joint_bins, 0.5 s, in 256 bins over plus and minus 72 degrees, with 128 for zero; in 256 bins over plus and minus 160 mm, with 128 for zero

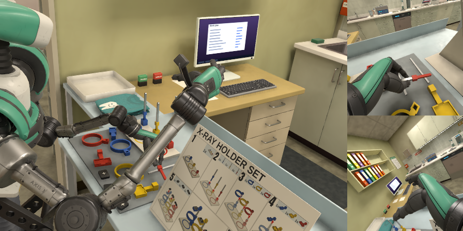R joints 60 34 -19 94 -78 53 -142, 559 -81 1292, -13 98 -16, 94 18 28, 96, tips 15 -12 123, 21 106 124, 4 106 125, -13 107 122, -28 104 102. L joints 11 14 -21 120 7 -71 53, 500 69 884, 18 -46 -87, -96 -27 -6, 0, tips 15 -36 124, 16 -55 126, 7 -45 63, -10 -42 57, -22 -41 51. Torso joints 268. Base. Camera 295 -970 1614, 21 87 -45, 98 -20 8

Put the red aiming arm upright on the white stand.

128 128 128 128 128 128 128 255 128 128 128 128 128 128 128 128 128 128 128 128 128 128 128 142 140 123 132 134 121 106 0 128 128 128 128 128 128 128 128 128 127 127 127 127 127 127 128 128 128 128
